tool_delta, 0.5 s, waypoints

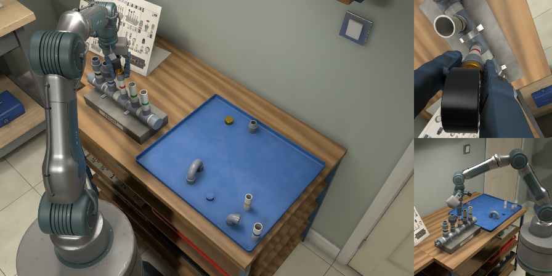R -318 992 1098, -1 100 0, -100 -1 0, 31. Base. Camera 1209, 1 78 63, 100 -1 0

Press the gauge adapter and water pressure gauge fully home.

R501501501501500496515 B500500500
